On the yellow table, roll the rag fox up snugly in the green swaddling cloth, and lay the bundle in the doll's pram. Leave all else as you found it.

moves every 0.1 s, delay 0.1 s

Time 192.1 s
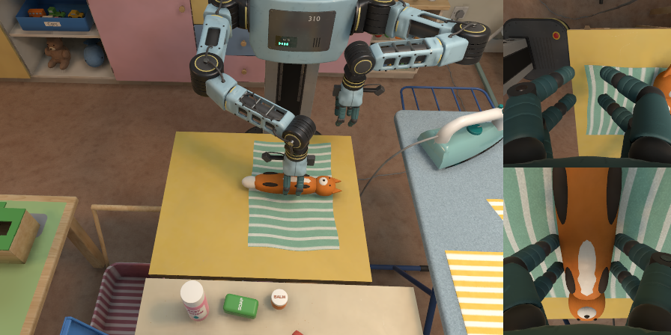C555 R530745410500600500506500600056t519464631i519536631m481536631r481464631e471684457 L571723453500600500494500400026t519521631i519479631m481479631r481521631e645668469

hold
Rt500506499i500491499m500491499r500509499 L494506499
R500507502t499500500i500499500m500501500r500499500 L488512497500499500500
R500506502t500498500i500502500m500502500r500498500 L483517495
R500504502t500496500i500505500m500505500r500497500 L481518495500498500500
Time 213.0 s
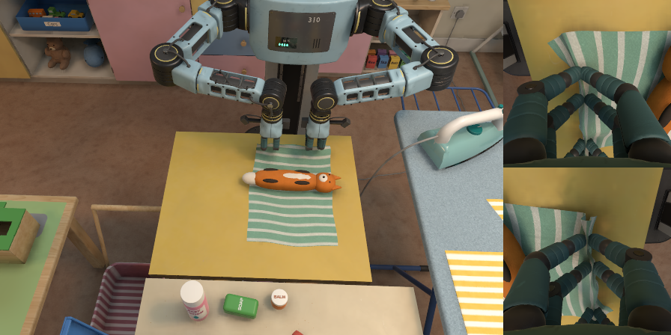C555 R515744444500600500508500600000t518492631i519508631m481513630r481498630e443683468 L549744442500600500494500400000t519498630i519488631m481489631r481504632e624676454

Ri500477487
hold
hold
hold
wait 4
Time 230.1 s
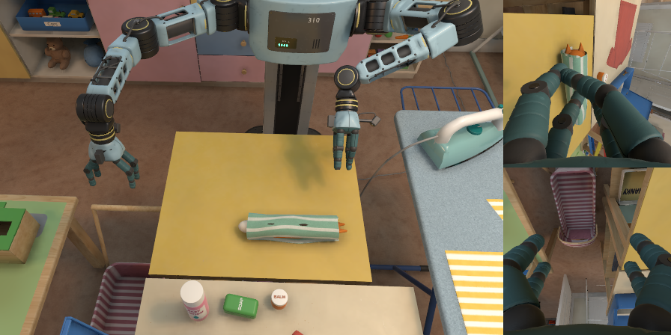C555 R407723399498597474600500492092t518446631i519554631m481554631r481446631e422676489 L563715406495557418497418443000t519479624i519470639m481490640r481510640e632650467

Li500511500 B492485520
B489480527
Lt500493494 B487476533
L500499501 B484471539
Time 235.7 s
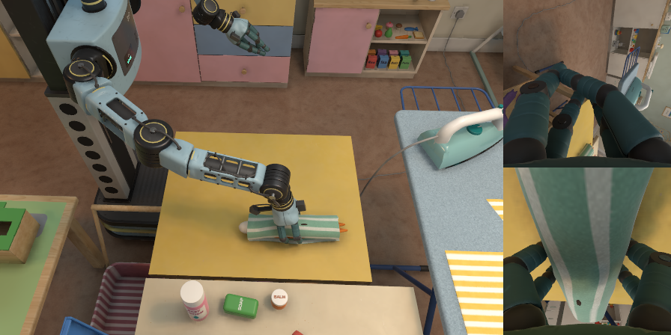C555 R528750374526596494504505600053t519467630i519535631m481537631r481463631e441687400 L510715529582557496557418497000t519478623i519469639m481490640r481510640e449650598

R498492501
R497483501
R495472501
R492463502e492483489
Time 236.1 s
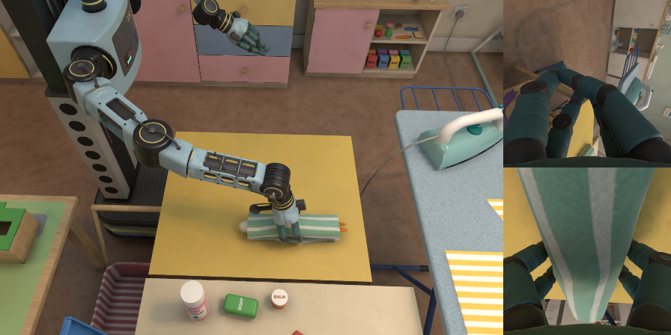C555 R528747374526596494504505600052t519467630i519535631m481537631r481464631e440685398 L511715529582557496557418497000t519479624i519469639m481490640r481510640e449650598

R489457502e489480488 Li500511499e501499499
R488456502 Lt500494496
R491468502
Lt500494495
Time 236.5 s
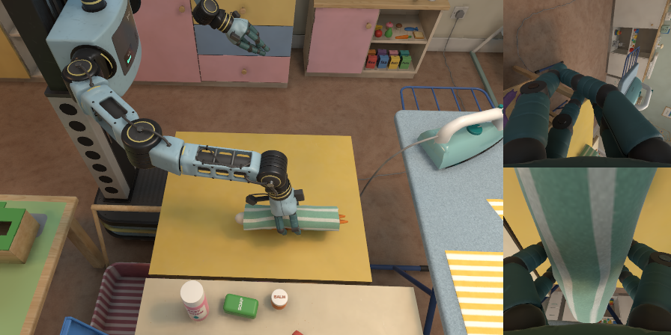C555 R526735374526596494504506600052t519467630i519535631m481537631r481464631e436680394 L510715529582557496557418497000t519479624i519470639m481490640r481510640e449649598

hold
R498497501
Li500511500
hold
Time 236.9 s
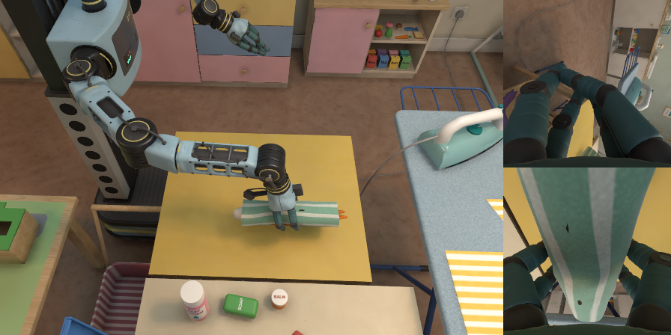C555 R525731374526596494504505600052t519467630i519535631m481537631r481464631e435679393 L511715529582557496557418497000t519479624i519469639m481490640r481510640e449649598

Li500511499
hold
hold
R499498502
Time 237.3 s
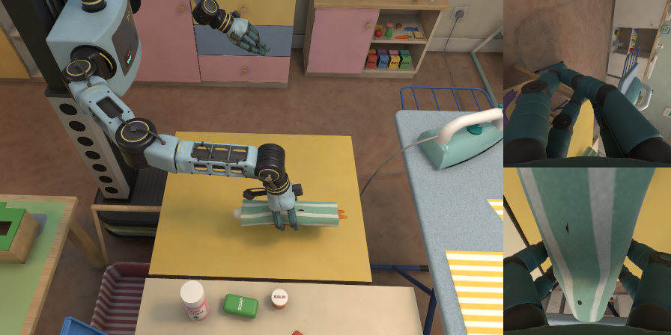C555 R525731374526596494504505600052t519467630i519535631m481537631r481464631e435679393 L510715529582557496557418497000t519479624i519469640m481490640r481510640e449649598

R499498503 Li500511499
hold
hold
Lt500494496
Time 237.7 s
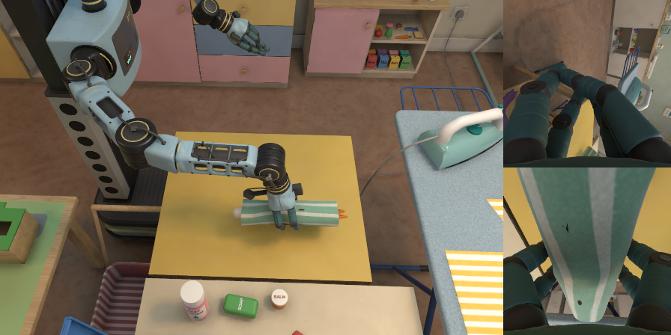C555 R525731375526596494504505600052t519467630i519535631m481537631r481464631e435678393 L510715529582557496557418497000t519479624i519470639m481490640r481510640e449649598

hold
Lt500494495
hold
hold
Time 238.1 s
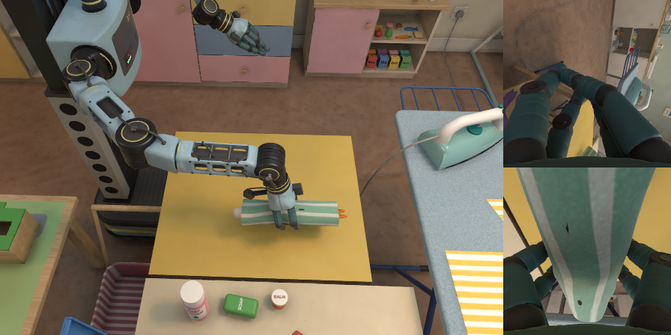C555 R525731375526596494504505600052t519467630i519535631m481537631r481464631e435678393 L510715529582557496557418497000t519478624i519469639m481490640r481510640e449649598

hold
Li500511500
hold
Re503507502 Li500511499e500501499
Re504513503
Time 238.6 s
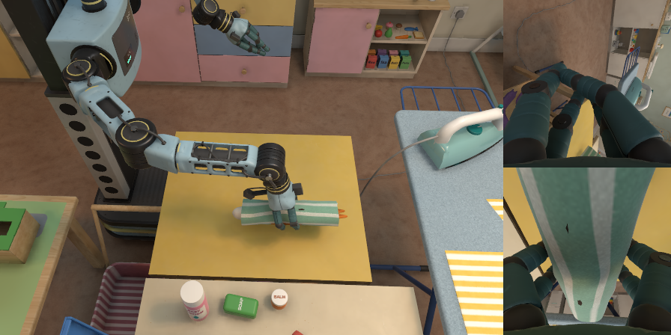C555 R525731375526596494504505600052t519467630i519535631m481537631r481464631e435679393 L510715529582557496557418497000t519479624i519469640m481490640r481510640e449649598

Re504518504
Re505523505
R499499501500500500500t500518497e505524507 Li500511499
Re506524509
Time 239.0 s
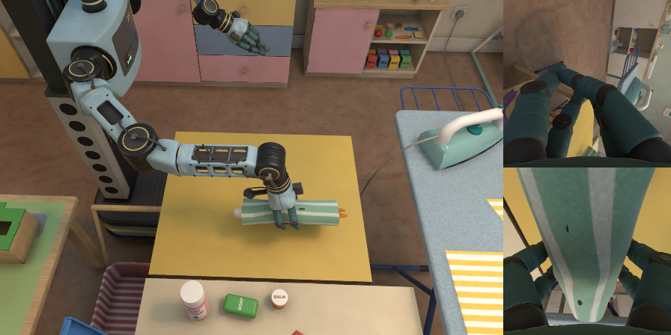C555 R525731375526596494503505600052t519467630i519535631m481538631r481464631e436685394 L510715529582557496557418497000t519479624i519469639m481490640r481510640e449649598

Re506520509
Re507521511
Re508520513 Lt500494496
Re509520515
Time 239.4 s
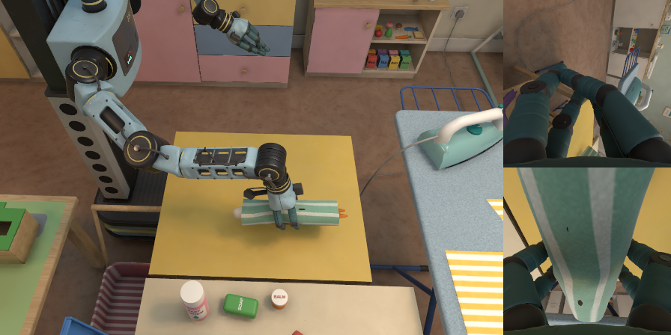C555 R525731375526596494503505600052t519467630i519535631m481538631r481464631e437690396 L510715529582557496557418497000t519479624i519469639m481490640r481510640e449649598

Re510518516
Re511517518 Lt500494495
R483498501500502500500i500471492
R456495503500506500500 Lt500494494
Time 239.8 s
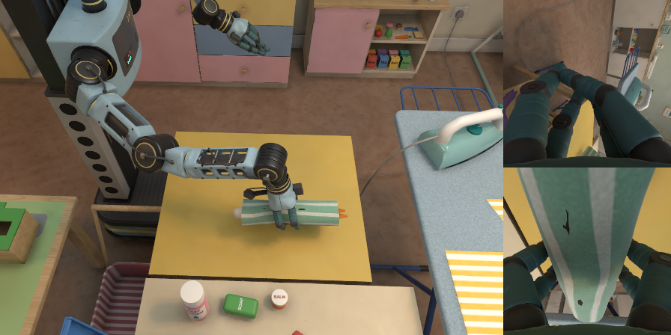C555 R525731375526597494503505600052t519467630i519536631m481538631r481464631e440697401 L510715529582557496557418497000t519478624i519469639m481490640r481510640e449649598

R429492503500509499500e443541471 Li500511500
R414490503500511499500e427534466
R409490503500511500500e417513462
R411491503501512501500e411491461
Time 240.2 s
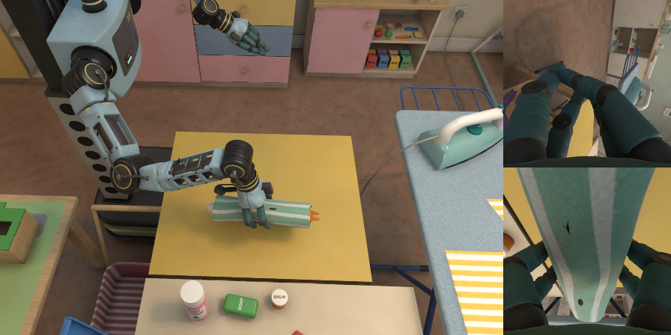C555 R503729375527596491514505599052t519467630i519536631m481538631r481464631e424710394 L510715529582557496557418497000t519479624i519469640m481490640r481510640e449649598

R413492503501511502500e415488472
R414493501502512502500e423497488 Lt500494495
R414494495501513501500e429507502 Li500511499
R414495488501515501500e430509510
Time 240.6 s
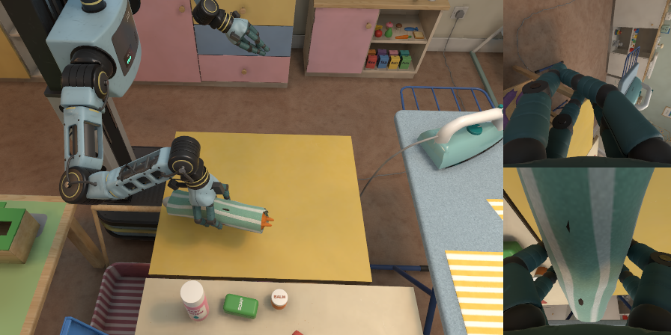C555 R471727374526596488530504595052t519467630i519535631m481538631r481464631e389711385 L510715529582557496557418497000t519479624i519469640m481490640r481510640e449649598

R413496481501517501500e430506515
R413497478501518502500e431500519 Li500511498
R413500476501520502500e431496525
R414502476500522501500e438500532 Lt500494496
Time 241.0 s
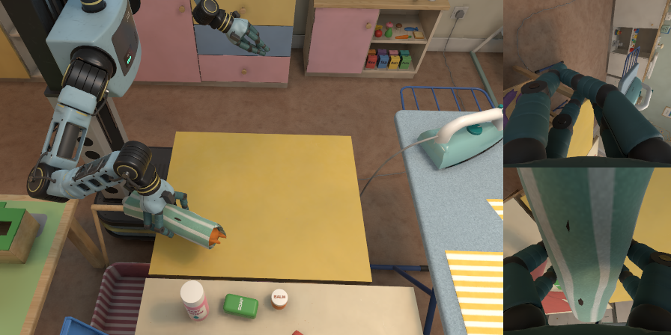C555 R445726367524596485546503589052t519467630i519535631m481538631r481464631e372713389 L510715529582557496557418497000t519479624i519469639m481490640r481510640e449649598

R415507477500526501500e447507539 Lt500494495i500511499
R417512478501531501500e456512542
R419519480501535500500e461510545 Li500511500
R422527481501539500500e467510546
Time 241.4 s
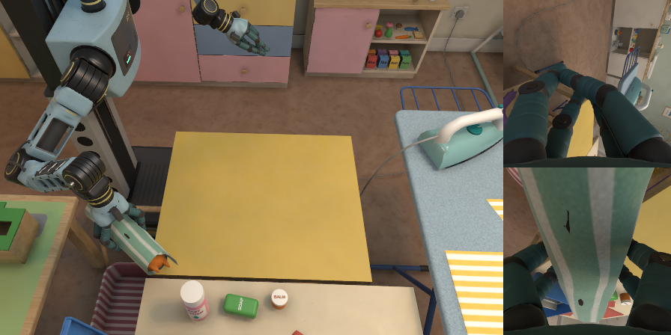C555 R417729359518596479571502571052t519467630i519535631m481538631r481464631e353715401 L510715529582557496557418497000t519478623i519469639m481490640r481510640e449649598

R429535484501541500500e474511545
R439545489501539499500
R452555493501535499500e494521541
R465566498501530499500e502525539
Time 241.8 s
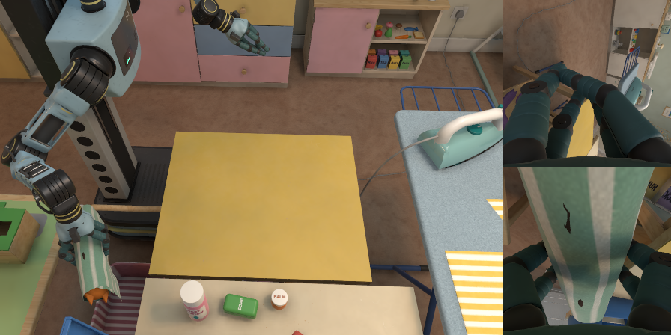C555 R394741353508596474595501533052t519467630i519535631m481537631r481464631e343719416 L510715529582557496557418497000t519478623i519469640m481490640r481510640e449649598

R478574503501525500500e507525536
R488581510501519500500e509523536 Li500512499
R496585516501514499500e510522535 Lt500494496
R500586522500510499500e512520535
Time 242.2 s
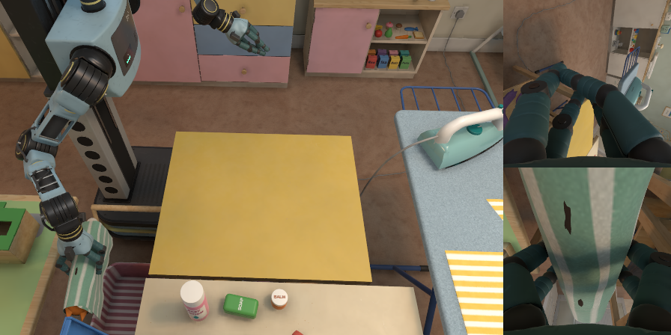C555 R385766353500597474600501505052t519467630i519536631m481537631r481464631e344727429 L510715529582557496557418497000t519479624i519469640m481490640r481510640e449649598

R502585526500506499500e512518535 Li500511498
R503583531500503499500 Lt500494495i500511499
R503571529
R502545521
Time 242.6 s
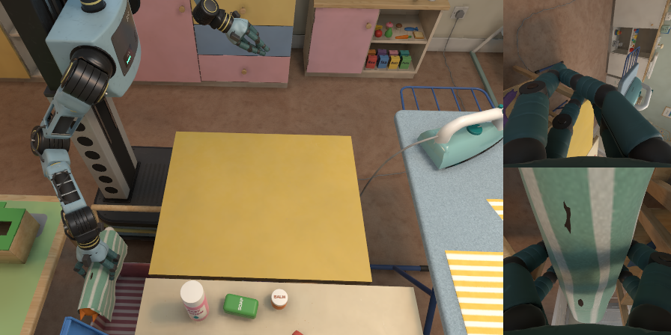C555 R385794361499597474600500497052t519467630i519536631m481537631r481464631e348733440 L510715529582557496557418497000t519478624i519469639m481490640r481510640e449649598

Lt500495495
hold
hold
Lt500494495
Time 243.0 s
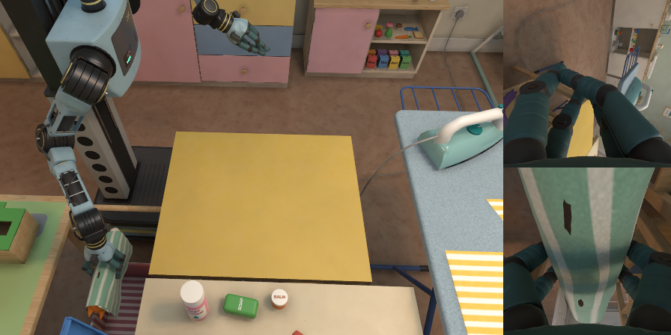C555 R386803365499597474600500497052t519467630i519535631m481537631r481464631e350735445 L510715529582557496557418497000t519478623i519469639m481490640r481510640e449649598

hold
Lt500494496
R500499500
R500499499
Lt500494495
hold
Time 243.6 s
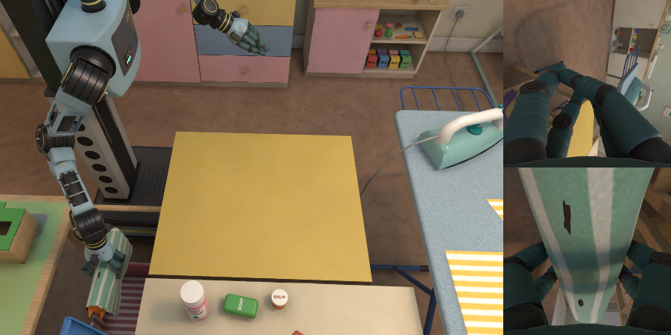C555 R386802365500597474600500498052t519467630i519536631m481537631r481464631e350735445 L510715529582557496557418497000t519478624i519469639m481490640r481510640e449649598

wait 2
R500502500 L499502501
R500507500e501508500 L499507501e500509501
R500514501e501516501 L499514501e500516501
R499521501e500523501 L499522501i500512499e500523501
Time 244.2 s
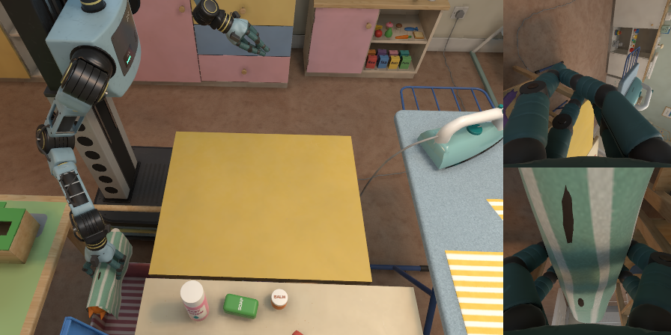C555 R386804364500597474600500498052t519467630i519536631m481537631r481464631e350737444 L510716529582557496557418497000t519478624i519469639m481490640r481510640e449652598

R499527501e501526500 L500528500e501527500
R499531500e501528500 L499532500t500494496e503530499
R500530500e501528500 L499530500e502529499
R500528500e500527500 L499528501e501528500
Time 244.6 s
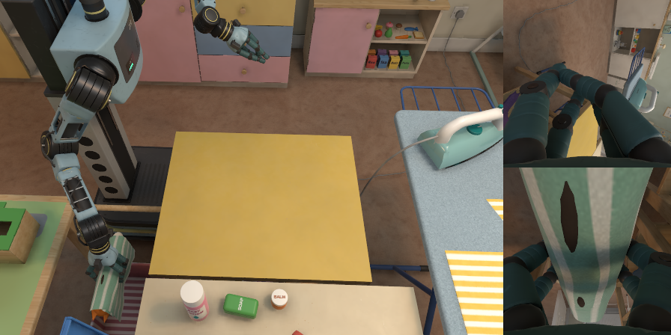C555 R386812365500597474600500497052t519467630i519536631m481537631r481464631e350744444 L510724529582557496557418497000t519478624i519469639m481490640r481510640e449659598

R500526501e500526500 L499527501e500527500
R499525501e500526500 L499525501t500495495e500526500
R499525501e500526500 L499526501e500526500
R499526500e500526500 L499526501t500495494e500527500
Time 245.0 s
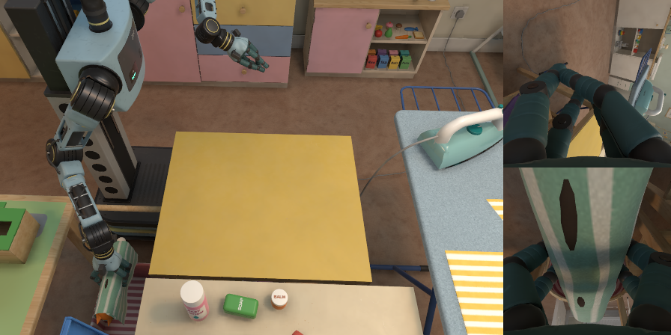C555 R386822365500597474600500497052t519467630i519536631m481537631r481464631e350753444 L510734529582557496557418497000t519478624i519469639m481490640r481510640e450668598

R499525500e500526500 L499525501i500512500e500526500
R500525500e500526500 L500525500e500526500
R500524500e500526500 L500525500t500494495e500526500
R500524501e500526500 L499525500i500511499e500526500
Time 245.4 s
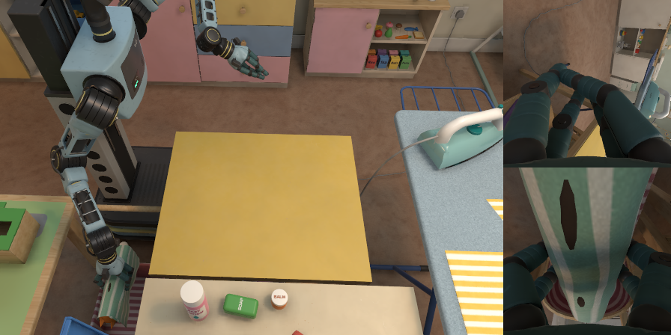C555 R386831365500597474600500497052t519467630i519536631m481537631r481464631e350763444 L510744529582557496557418497000t519479623i519469640m481490640r481510640e450679598

R500525500e500526500 L499526501e500526500
R499525500e500526500 L499525501t500493495e500526500
R499525500e500526500 L499525501e500526500
R499524501e499526500 L499524500e500526500
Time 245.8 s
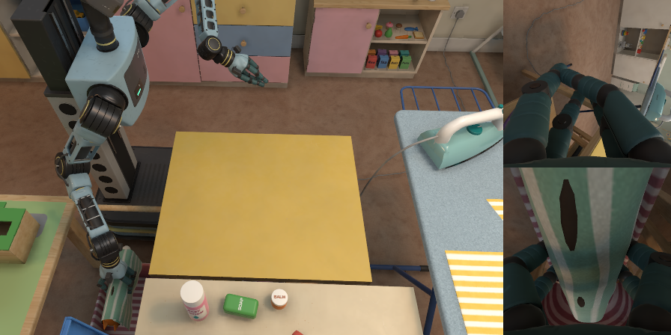C555 R386839365500597474600500497052t519467630i519536631m481537631r481464631e351770444 L510752529582557496557418497000t519479624i519470640m481490640r481510640e450685598

R500522501e499526500 L499522500t500494495i500511498e498524500
R500517501e498524500 L499517500e497521501
R500510500 L499511501t500494496
R499504500 Lt500494496i500511499
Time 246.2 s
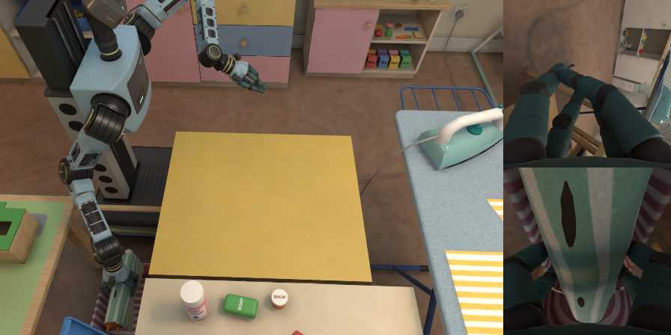C555 R386847365500597474600500498052t519467630i519536631m481537631r481464631e350779444 L510759529582557496557418497000t519478623i519469639m481490640r481510640e449694598

L500501501t500494495
hold
Li500512500
hold
Li500512500
R498502495500501501500
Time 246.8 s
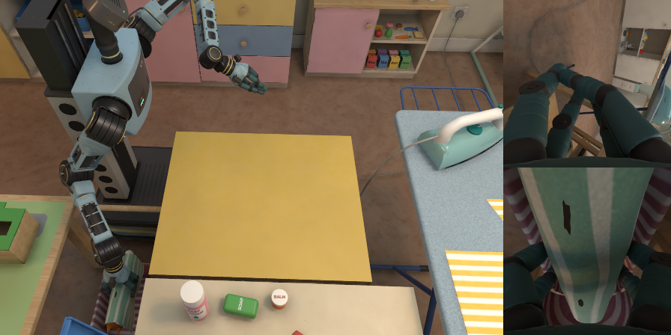C555 R386848365500597474600500498052t519467630i519536631m481537631r481464631e350780444 L510760529582557496557418497000t519478623i519469639m481490640r481510640e449695598

R493509480500501502500 Li500512499
R488518466500502504500
R485527459500501504500
R485536462499501504500
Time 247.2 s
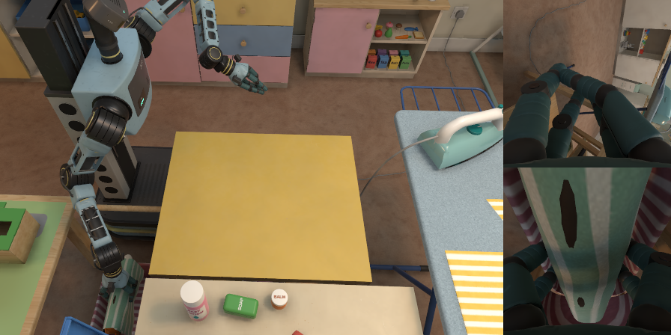C555 R384852358497597475600503496052t519467630i519536631m481538631r481464631e353781436 L510760529582557496557418497000t519478624i519469640m481490640r481510640e449695598

R485547472 Lt500494496
R488556482
R493560491
R500557497 Lt500494495
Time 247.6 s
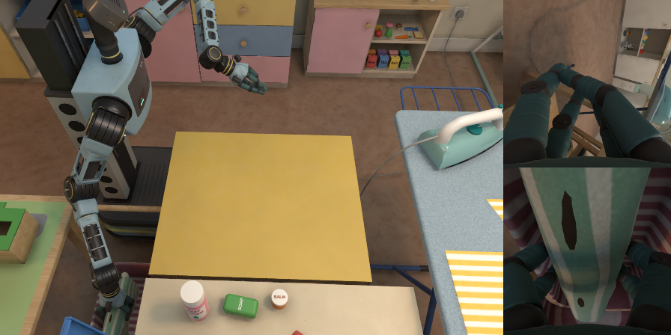C555 R379866349494596475600505495052t519467630i519536631m481538631r481464631e358783429 L510760529582557496557418497000t519478624i519469640m481490640r481510640e449695598

R509547499
R516537500
R522528500
R523523500
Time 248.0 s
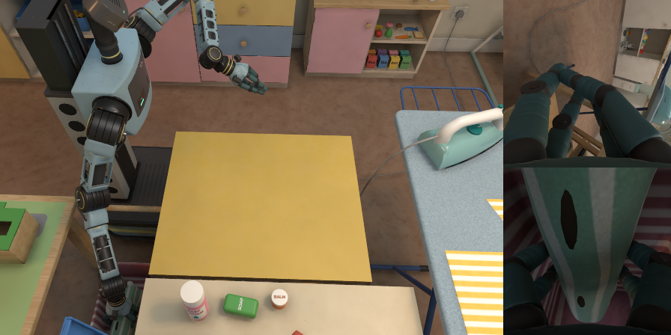C555 R382884347494596474600505496052t519467630i519536631m481538631r481464631e371786420 L510760529582557496557418497000t519478624i519469640m481490640r481510640e449695598

R522519500
R518514499
R512508500
R506503500
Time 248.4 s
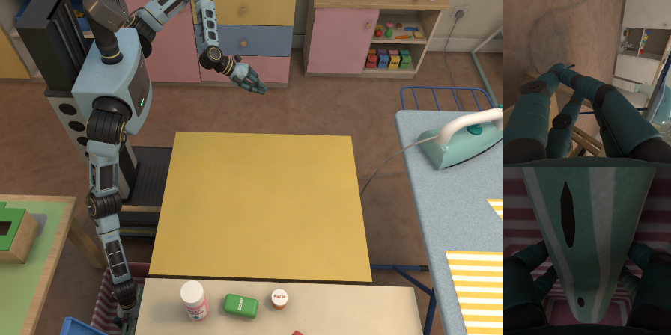C555 R388890347494596474600506496052t519467630i519536631m481538631r481464631e378786417 L510760529582557496557418497000t519478624i519469640m481490640r481510640e449695598

Li500512498
hold
Lt500494496
hold
Rt500513498i500477495m500475495r500522496 Lt500495495i500512499
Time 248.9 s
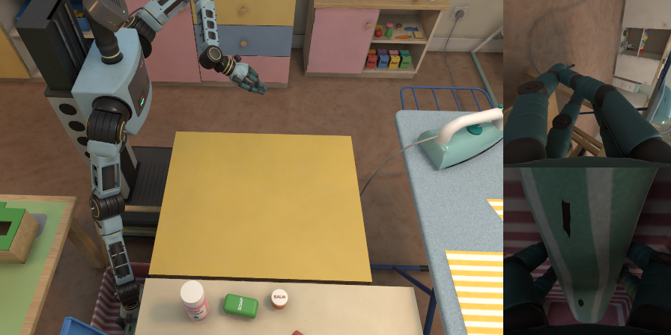C555 R390891347494596474600505496052t519467630i519535631m481538631r481464631e380786416 L510760529582557496557418497000t519478624i519469639m481490640r481510640e449695598

Rt500498501i500495500m500493500r500505500 Li500512500
Rt500484501i500512500m500510500r500488501
R500498500t500481501i500517500m500515500r500484500 Lt500495495
Rt500482500i500519499m500517499r500482499
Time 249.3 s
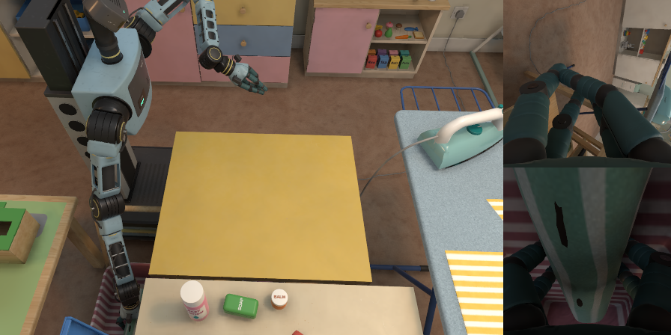C555 R390891347494596474600505496064t519459631i519539632m481540631r481460631e380786416 L510760529582557496557418497000t519478623i519469639m481490640r481510640e449695598

R499498500t500492499i500511499m500510499r500490499
R499498501t500498500i500504500m500503500r500496500
R499497501t500501500
R501489503i500499500r500501500 Lt500494496
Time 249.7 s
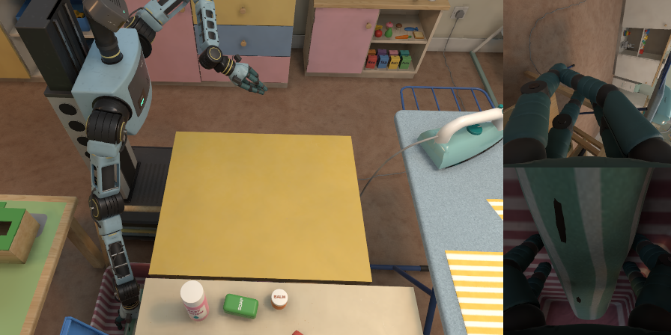C555 R390891347494596474600505495090t519447631i519553631m481553631r481447631e380786416 L510760529582557496557418497000t519479623i519469640m481490640r481510640e449695598

R501477506r500501500 Li500511499
R501464510e470504529
R501455512e468502531
R500448513e468499530
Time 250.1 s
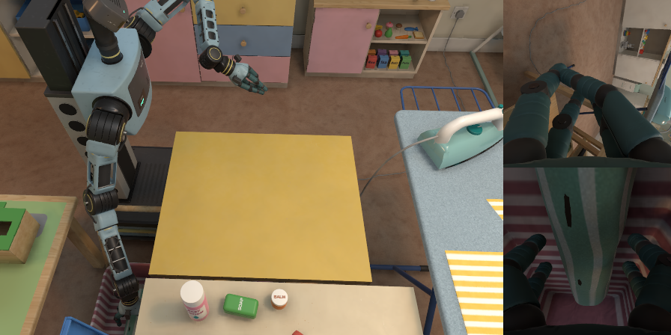C555 R390883349494596474600505496088t519448631i519552631m481552631r481448631e373787421 L510760529582557496557418497000t519479624i519469639m481490640r481510640e449695598

R500443513e469496526
R500440513e471494523 Lt500494495
R500438513
R500438513
